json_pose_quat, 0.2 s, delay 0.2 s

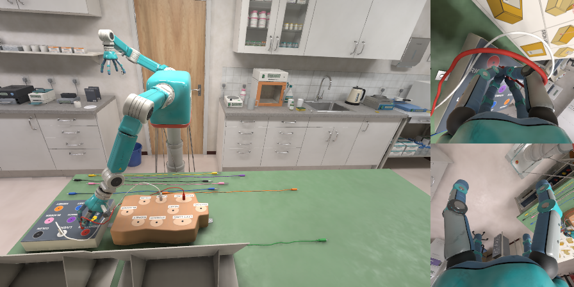R 398 -125 1396, -1 0 -100, 0 100 0, 126, tips 0 -73 123, 72 0 123, 0 72 123, -72 0 123. L 277 759 954, 51 35 -79, 0 92 40, 1, tips 0 11 120, 5 0 122, 0 -3 121, -15 0 122. Base. Camera -155 1350 1625, -10 -88 -47, -99 9 5
{"right": {"position": [0.398, -0.125, 1.396], "rotation": [0.003, 0.001, -1.000, 0.000], "gripper": 0.126, "thumb": [0.000, -0.073, 0.123], "index": [0.072, 0.000, 0.123], "middle": [0.000, 0.072, 0.123], "ring": [-0.072, 0.000, 0.123]}, "left": {"position": [0.277, 0.759, 0.954], "rotation": [0.260, 0.052, 0.944, 0.198], "gripper": 0.001, "thumb": [0.000, 0.011, 0.120], "index": [0.005, 0.000, 0.122], "middle": [0.000, -0.003, 0.121], "ring": [-0.015, 0.000, 0.122]}, "base": [0.000, 0.000, 0.000]}

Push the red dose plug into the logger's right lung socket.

{"left": {"position": [0.276, 0.761, 0.941], "rotation": [0.247, 0.047, 0.953, 0.167], "gripper": 0.000, "thumb": [0.000, -0.008, 0.106], "index": [-0.028, 0.000, 0.091], "middle": [0.000, 0.028, 0.092], "ring": [0.018, 0.000, 0.096]}}
